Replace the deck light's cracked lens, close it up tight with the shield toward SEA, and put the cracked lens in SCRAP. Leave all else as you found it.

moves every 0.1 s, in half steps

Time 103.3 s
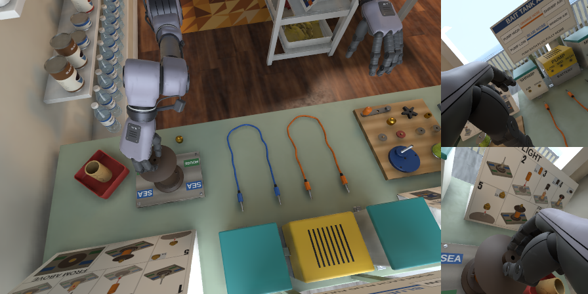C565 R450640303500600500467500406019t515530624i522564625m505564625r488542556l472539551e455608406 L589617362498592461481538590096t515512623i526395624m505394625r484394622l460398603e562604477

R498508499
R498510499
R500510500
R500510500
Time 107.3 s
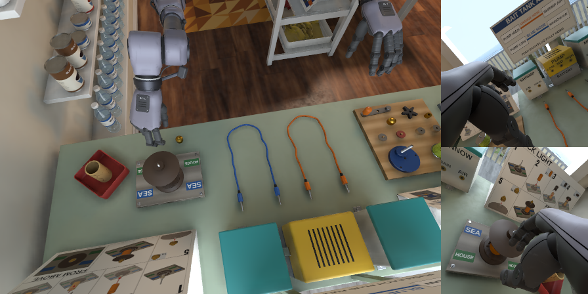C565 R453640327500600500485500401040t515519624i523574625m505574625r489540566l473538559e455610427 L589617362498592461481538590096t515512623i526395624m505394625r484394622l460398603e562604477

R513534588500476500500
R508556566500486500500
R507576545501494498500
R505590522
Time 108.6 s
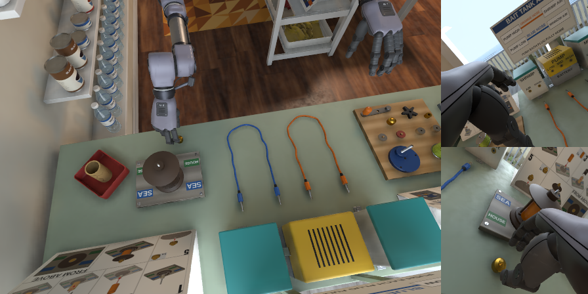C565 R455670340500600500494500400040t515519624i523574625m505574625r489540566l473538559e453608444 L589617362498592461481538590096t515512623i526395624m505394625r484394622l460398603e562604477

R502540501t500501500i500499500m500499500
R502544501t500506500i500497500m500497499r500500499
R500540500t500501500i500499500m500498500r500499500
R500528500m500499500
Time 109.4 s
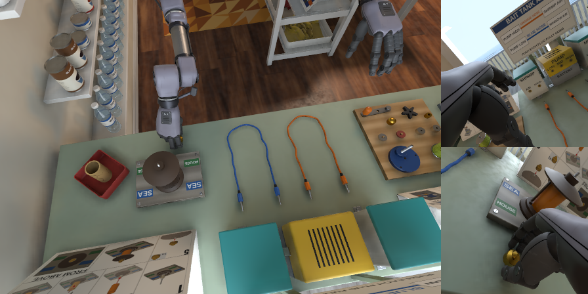C565 R455680340500600500494500400031t515524624i523570625m505570625r489540566l473538560e453608441 L589617362498592461481538590096t515512623i526395624m505394625r484394622l460398603e562604477

Rt500502500i500498500m500498500r500500501l500499500
Rt500503500i500496500m500496500
Rt500502501i500496501m500496501l500500501
Ri500496500
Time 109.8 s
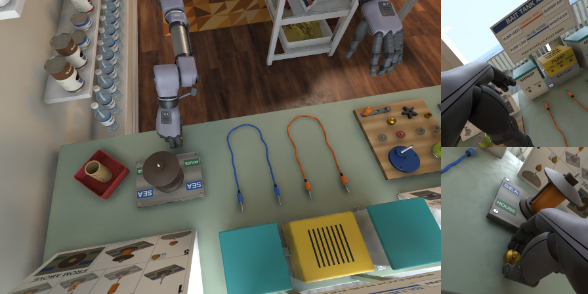C565 R455680340500600500494500400022t515529624i522566625m505566625r489540566l473537559e453608441 L589617362498592461481538590096t515512623i526395624m505394625r484394622l460398603e562604477

Rt500504500i500495500m500495500
Rt500505499i500497499m500497499r500500499
Rt501513496i500494498m500495497r500500497l500500498
Rt502520493i499491497m500492496
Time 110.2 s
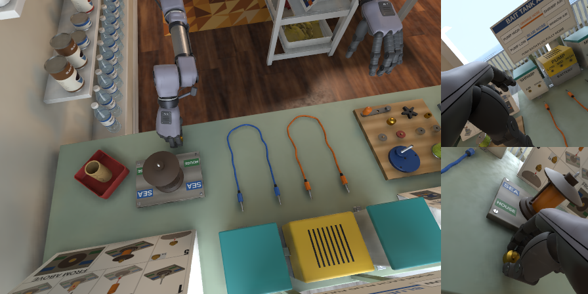C565 R455680340500600500494500400019t515530624i522564625m505564625r489540565l473538558e453608441 L589617362498592461481538590096t515512623i526395624m505394625r484394622l460398603e562604477

Rr500500497l500500497
Rt502519494i499489497m500490496r500500497
Rr500500497l500500498
Rr500500497l500500498
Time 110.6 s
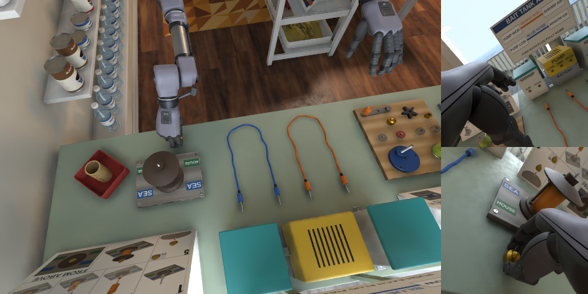C565 R455680340500600500494500400018t515531624i522564625m505563625r489540561l473538555e453608441 L589617362498592461481538590096t515512623i526395624m505394625r484394622l460398603e562604477

hold
Rr500501497l500501498
R500498500
R500484500499498502500r500501498l500501498
R500466500499494502500
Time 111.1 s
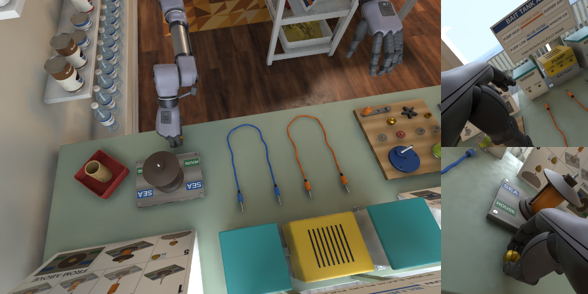C565 R455679340500600500495500400018t515531624i522564625m505563625r488542557l473539553e453608442 L589617362498592461481538590096t515512623i526395624m505394625r484394622l460398603e562604477

R500446500500484500500r500501498l500501498
R498426499500474500500
R498414499500468500500
R501412498501466498500
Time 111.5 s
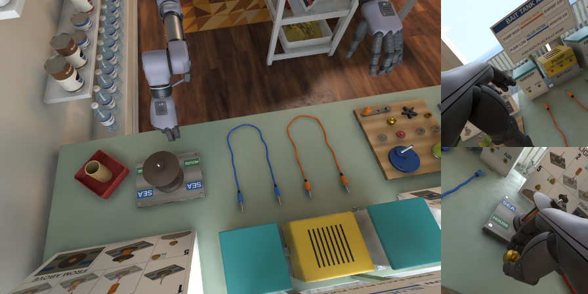C565 R455664340499600499511499401018t515531624i522564625m505563625r488542556l472540551e449608444 L589617362498592461481538590096t515512623i526395624m505394625r484394622l460398603e562604477

R500412496503464499500
R498418492503464499500
R497428479500464500500
R494442465500464500500
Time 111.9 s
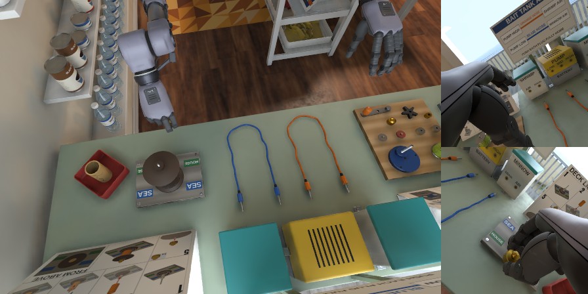C565 R455647338499600499537500407017t515531624i522564625m505563625r488542556l472540551e438608440 L589617362498592461481538590096t515512623i526395624m505394625r484394622l460398603e562604477

R493458448501464498500
R488470433501464498500
R485482419501466498500
R486492413500466500500
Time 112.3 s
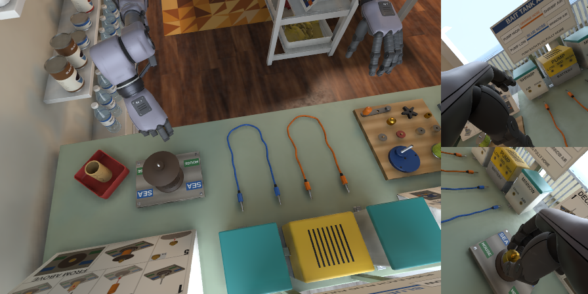C565 R452641324500600500560500420017t515531624i522564625m505563625r488542556l472540551e426606421 L588617362498592461481538590096t515512623i526395624m505394625r484394622l460398603e562604477

R487500409500466500500
R488504414500468500500
R489508431498472499500
R493510455498480499500
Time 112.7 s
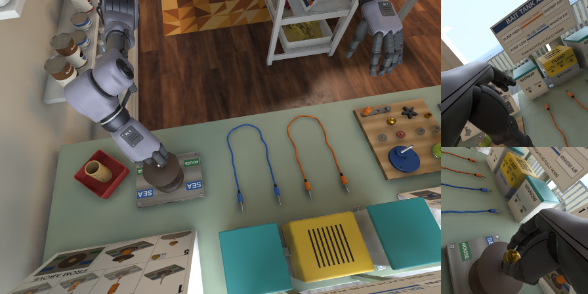C565 R450641306500600500578500437017t515531624i522564625m505563625r488542556l472540551e425602400 L589617362498592460481539590096t515512623i526395624m505394625r484394622l460398603e562604477

R496508476500490500500
R500502493
hold
hold
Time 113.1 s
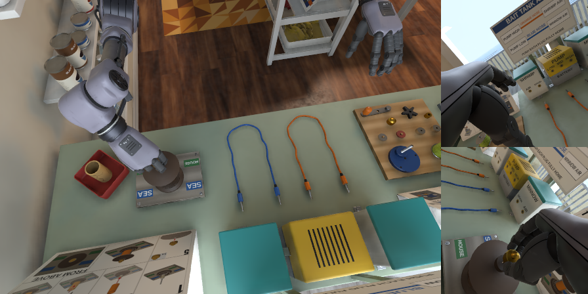C565 R449642304500600500580500441017t515531624i522564625m505563625r488542556l472540551e426600396 L589617362498592461481538590096t515512623i526395624m505394625r484394622l460398603e562604477

R500500500
R498504499
R496508500
R497508501
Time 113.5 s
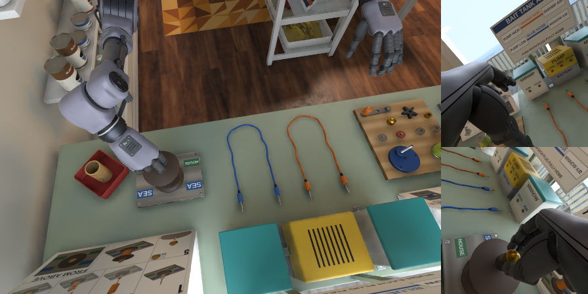C565 R449644304500600500580500441017t515531624i522564625m505563625r488542556l472540551e426600396 L589617362498592461481538590096t515512623i526395624m505394625r484394622l460398603e562604477

R500508500
R500510500
R500510500
R497510501
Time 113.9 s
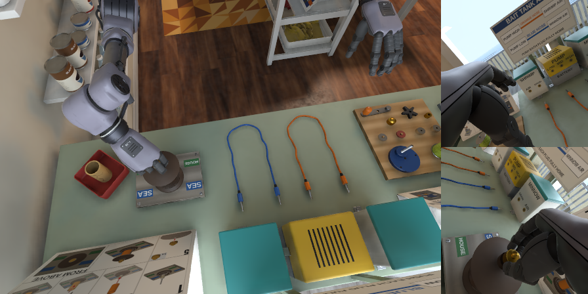C565 R449646304500600500580500440017t516531624i522564626m505563625r488542556l472540551e427601396 L589617362498592461481538590096t515512623i526395624m505394625r484394622l460398603e562604477

R498508499
R498504499
R500500500
R498500499
R498500499
Rt500519493m500492497l500501500
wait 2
